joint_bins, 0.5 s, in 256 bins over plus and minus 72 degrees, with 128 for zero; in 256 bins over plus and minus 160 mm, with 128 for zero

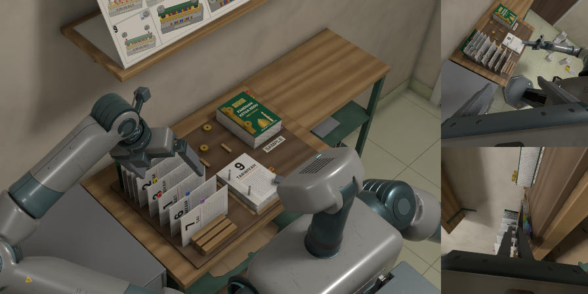R joints -40 47 6 124 -8 18 -44, 434 -316 52, 83 55 1, 1 1 -100, 14. L joints 108 42 -65 121 125 -86 41, 416 85 418, -4 -45 -89, -74 -59 33, 128. Torso joints 731. Base. Camera -319 632 1512, 49 -46 -74, -65 -76 5

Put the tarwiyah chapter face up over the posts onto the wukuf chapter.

118 135 141 128 124 145 125 27 128 128 128 128 128 128 128 255 128 128 128 128
